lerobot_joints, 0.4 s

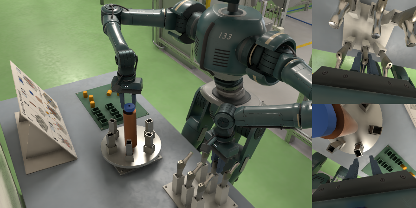R joints 95 40 -103 113 -89 81 -154, 404 -140 163, -2 -2 -100, 72 -69 0, 32. L joints 105 70 -125 131 -101 71 -124, 326 275 119, 1 0 -100, -11 -99 0, 17. Torso joints 452. Base. Camera 945 751 895, -50 -65 -57, -80 60 1
{"right_j1.pos": 95.2, "right_j2.pos": 39.8, "right_j3.pos": -102.9, "right_j4.pos": 112.7, "right_j5.pos": -89.2, "right_j6.pos": 80.8, "right_j7.pos": -153.8, "right_grip.pos": 29, "left_j1.pos": 105.1, "left_j2.pos": 69.8, "left_j3.pos": -124.9, "left_j4.pos": 131.2, "left_j5.pos": -100.7, "left_j6.pos": 70.7, "left_j7.pos": -124.3, "left_grip.pos": 16, "t1.pos": 451.9, "forward.pos": 0.0, "left.pos": 0.0, "turn_left.pos": 0.0}

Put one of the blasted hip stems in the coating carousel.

{"right_j1.pos": 96.6, "right_j2.pos": 49.2, "right_j3.pos": -103.2, "right_j4.pos": 113.4, "right_j5.pos": -86.4, "right_j6.pos": 85.0, "right_j7.pos": -145.5, "right_grip.pos": 29, "left_j1.pos": 105.1, "left_j2.pos": 69.8, "left_j3.pos": -124.9, "left_j4.pos": 131.3, "left_j5.pos": -100.7, "left_j6.pos": 70.7, "left_j7.pos": -124.3, "left_grip.pos": 0, "t1.pos": 452.5, "forward.pos": -0.2, "left.pos": -0.1, "turn_left.pos": 0.0}
